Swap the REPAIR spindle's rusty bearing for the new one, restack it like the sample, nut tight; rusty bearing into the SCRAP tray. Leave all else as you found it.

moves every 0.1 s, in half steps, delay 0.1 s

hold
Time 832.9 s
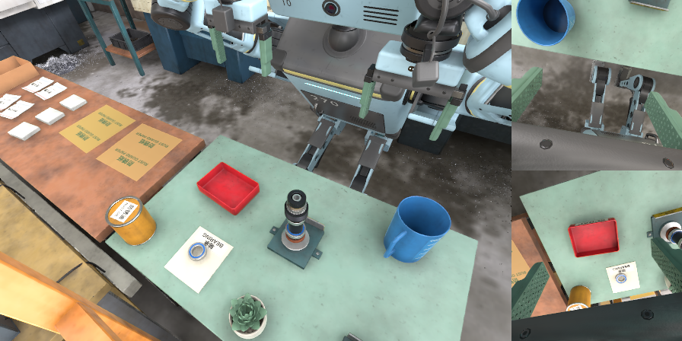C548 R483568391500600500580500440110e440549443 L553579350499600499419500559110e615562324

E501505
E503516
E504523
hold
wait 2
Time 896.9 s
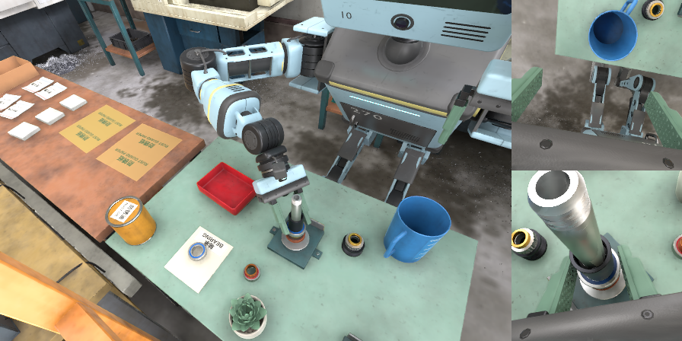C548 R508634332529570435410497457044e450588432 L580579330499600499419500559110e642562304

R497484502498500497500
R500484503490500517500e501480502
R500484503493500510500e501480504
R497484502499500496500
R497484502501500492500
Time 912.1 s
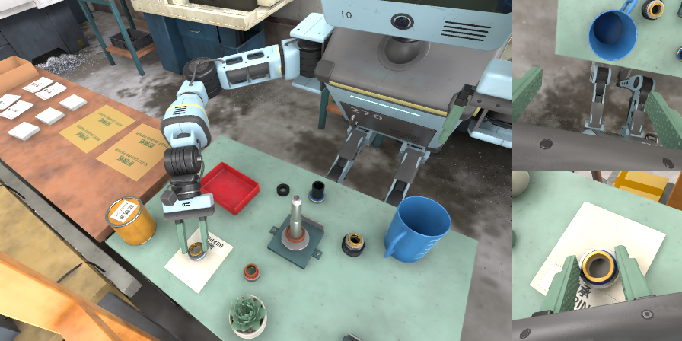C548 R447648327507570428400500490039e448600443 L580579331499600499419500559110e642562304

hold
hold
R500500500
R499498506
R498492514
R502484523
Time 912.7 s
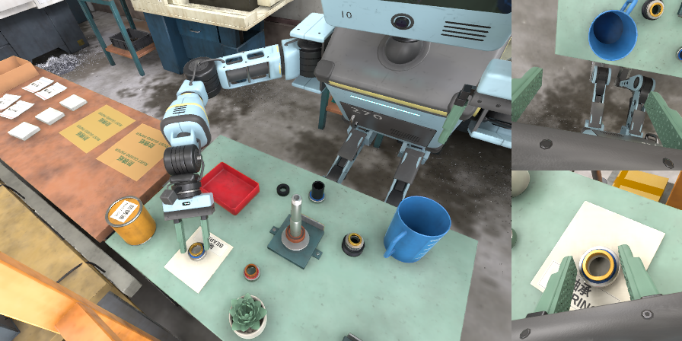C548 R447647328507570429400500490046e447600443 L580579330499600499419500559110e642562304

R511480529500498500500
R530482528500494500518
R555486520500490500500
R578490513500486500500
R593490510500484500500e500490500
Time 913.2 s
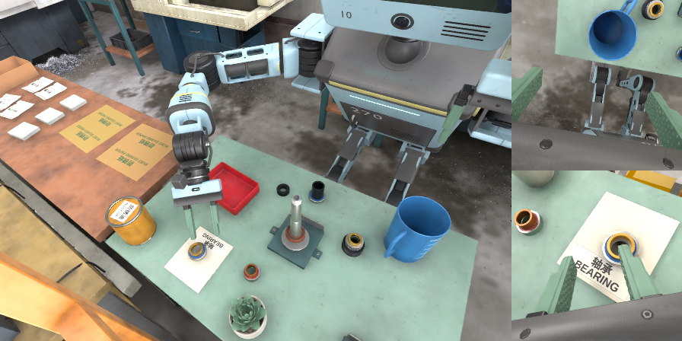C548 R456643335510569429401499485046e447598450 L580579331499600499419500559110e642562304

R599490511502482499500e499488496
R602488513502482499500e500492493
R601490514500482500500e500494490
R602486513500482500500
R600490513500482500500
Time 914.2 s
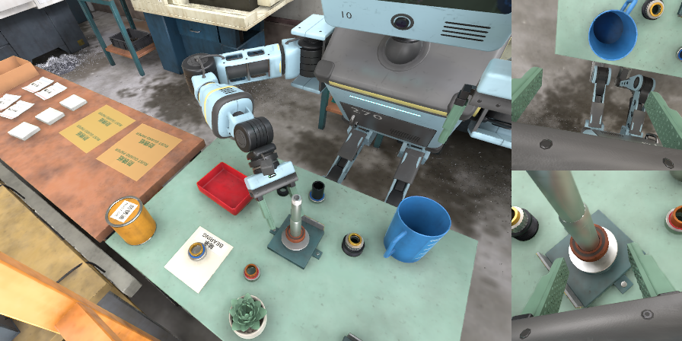C548 R504638338530570435409500458064e448596441 L580579331499600499419500559110e642562304

R518510470
R513510474
R507506483
R504502492
hold
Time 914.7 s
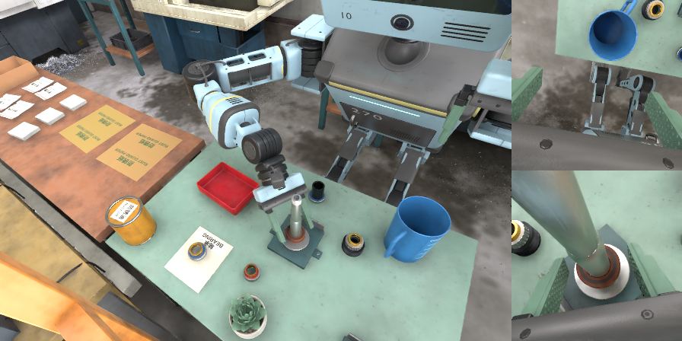C548 R508641332531569435410500457064e450597432 L580579331499600499419500559110e642562304

hold
R498500501500500500488
hold
hold
hold
R500500500500500500460
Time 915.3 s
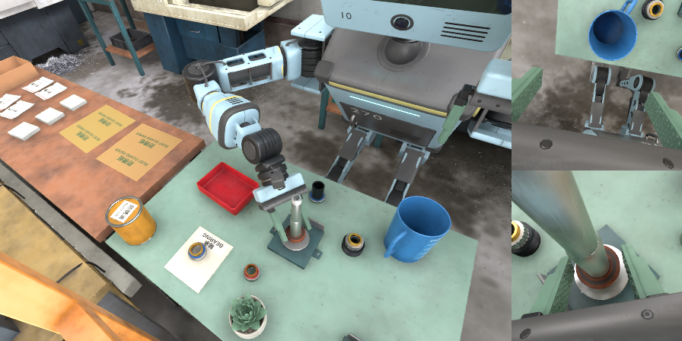C548 R508641332531569435410500457052e450597432 L580579331499600499419500559110e642562304

R500500500500500500460
R500500500500500500490
R500500500500500500490
R500500500500500500490
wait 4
R498492501503500493500
R500486503505500489500
R500484503497500502500
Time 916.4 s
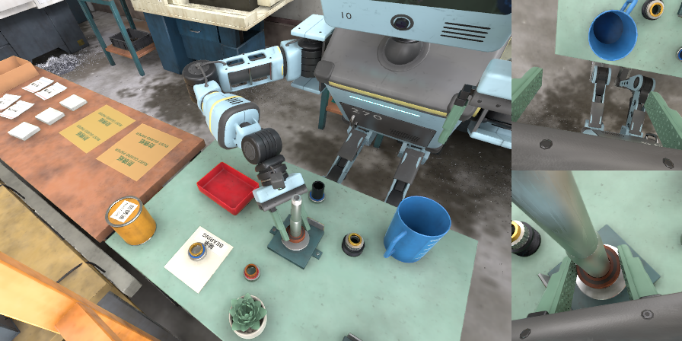C548 R508641332532569435410502457044e450597432 L580579330499600499419500559110e642562304

R500484503490500517500
R500484503495500503500
R498482501504500485500e497490510
R498482501499500496500e499484506
R500482503490500514500e500484503
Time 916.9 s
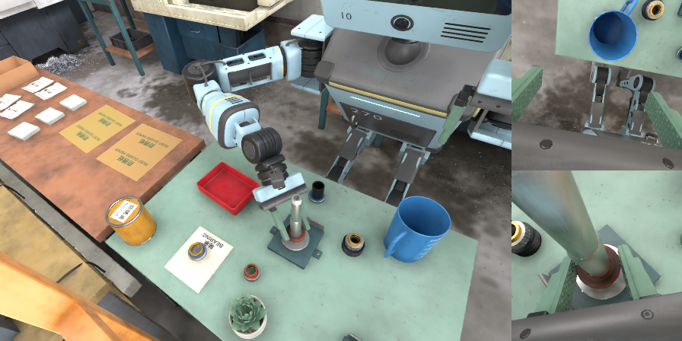C548 R508640332533570436410503457044e449597432 L580579330499600499419500559110e642562304

R500482503495500503500
R498482501502500486500
R500482503498500497500
R500482503490500514500
R500482503497500502500
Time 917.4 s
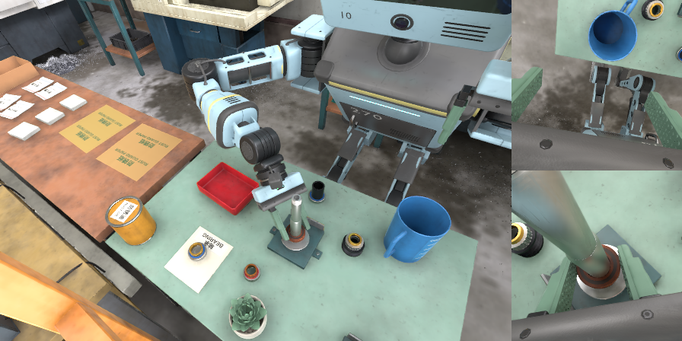C548 R508640332532570436410502457044e450595432 L580579330499600499419500559110e642562304

R498480501504498485500e497488510
R500480503498498497500
R500480503490500514500
R500480503495500503500
R498480501502500486500
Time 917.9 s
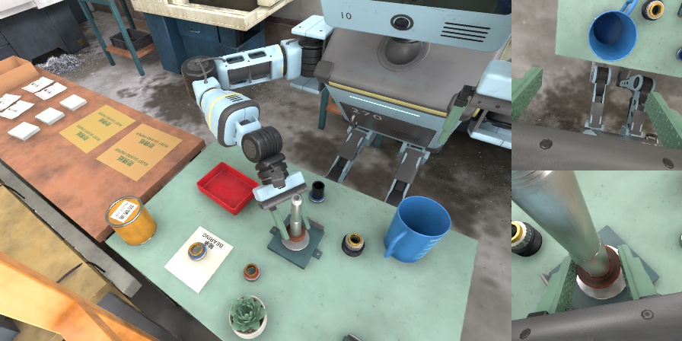C548 R508640332529570435410498457044e450594432 L580579330499600499419500559110e642562304

R498480501498500497500
R500480503490500514500e500482503
R500480503495500503500e499482506
R498480501502500486500
R500480503498500497500
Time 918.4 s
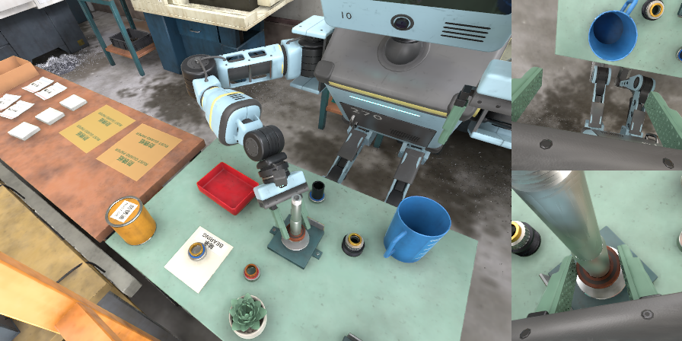C548 R508639332530570435410499457044e450593432 L580579330499600499419500559110e642562304

R500480503490500514500
R500480503495500503500
R498478501504500485500
R500478503497500495500e499486508
R500478503488500514500
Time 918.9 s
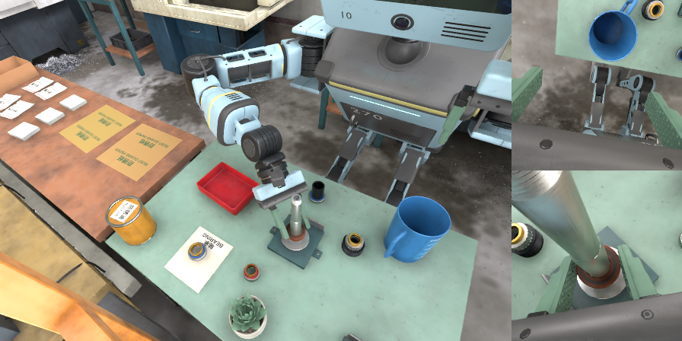C548 R508639332533570437410503457044e450593432 L580579330499600499419500559110e642562304

R500478503495500503500
R498478501504500485500
R500480503498500497500
R500480503489500515500e501484502
R500480503495500503500e499486506
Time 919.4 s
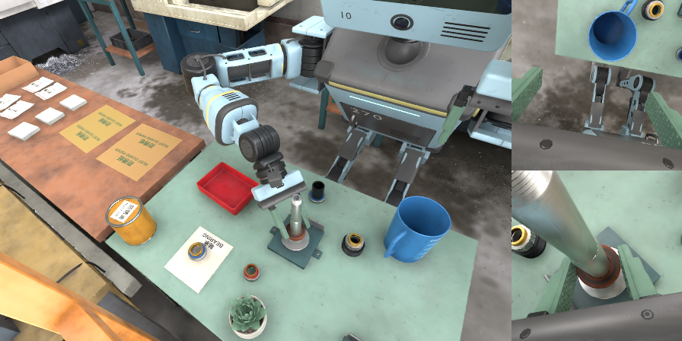C548 R508638332532570436410502457044e450591432 L580579330499600499419500559110e642562304

R498480501504500485500e499490508
R498482501498500497500
R500482503489500515500
R500482503495500503500
R498482501504500485500
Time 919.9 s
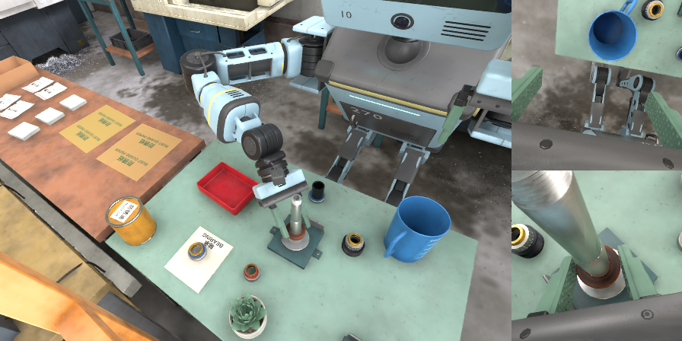C548 R508638332529570435410498457044e450589431 L580579330499600499419500559110e642562304

R498482501502500489500
R498482501493500505500e499488506
Re499486506
hold
hold
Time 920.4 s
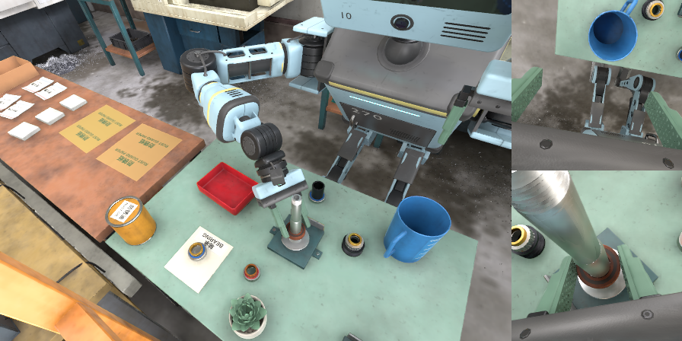C548 R508637332531570436410501457044e450588431 L580579330499600499419500559110e642562304

R500484503500500493500
R500486503500500490500
R500486503493500505500
R500486503488500518500
R498502504500500503500e501490502
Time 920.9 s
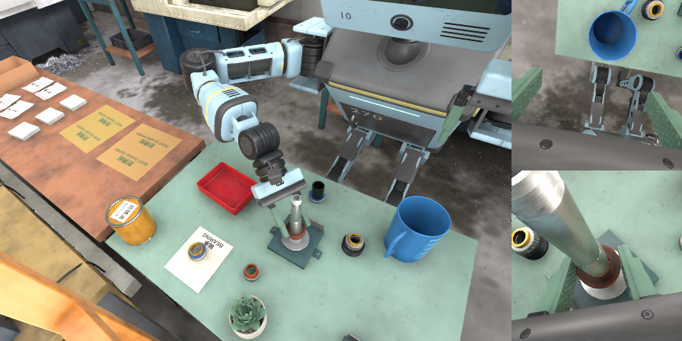C548 R508635332532569435410501457044e450588432 L580579331499600499419500559110e642562304

R498506501510500483500
R498504501507500490500
R500504503499500506500
R500502503496500508500
hold
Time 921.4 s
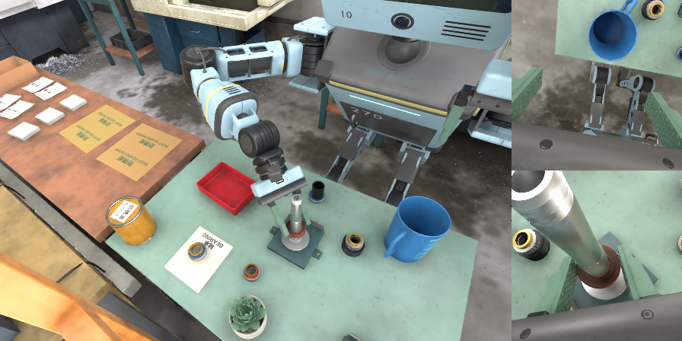C548 R508635332532569435410501457044e450587432 L580579331499600499419500559110e642562304

hold
R500498500503500500500
R500492500
R500480500501500502500
R500466500
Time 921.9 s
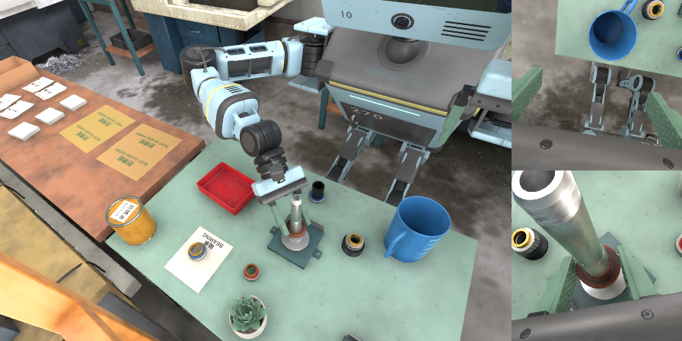C548 R508634332531569435410500457044e450586432 L580579330499600499419500559110e642562304

R500440500
R500414500e505454507
R500394500e509446509
R498384501e510450507
R500386503e512454504
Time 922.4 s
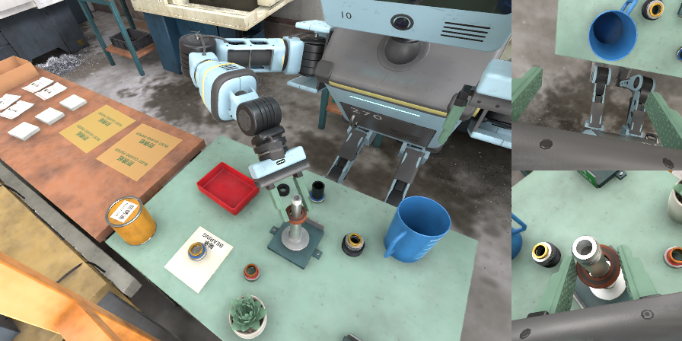C548 R508617332531570435410500457044e451577433 L580579330499600499419500559110e642562304

R498398504
R486424512
R472460527e491508529
R452496543500498500500e479538547
R438524558500496500500e475548572
